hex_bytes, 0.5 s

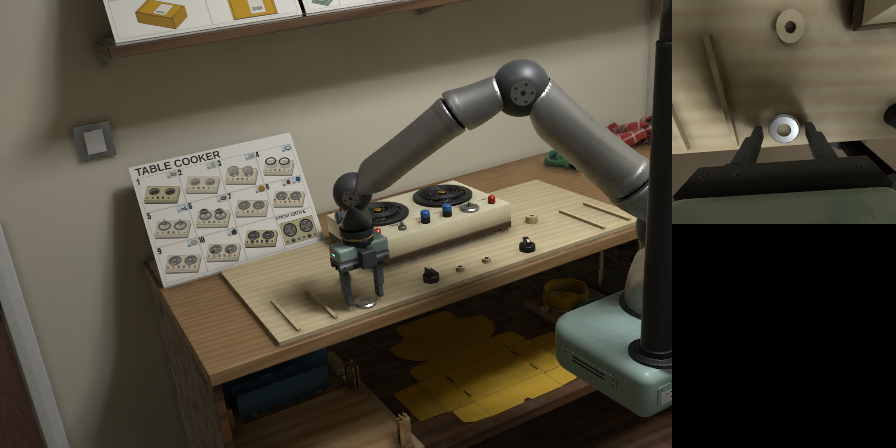R -17 658 1278, 0 100 0, 90 0 43, 60. Base. Camera 690, -4 36 93, 99 11 0

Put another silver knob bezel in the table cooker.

803803855800800800D26800800800
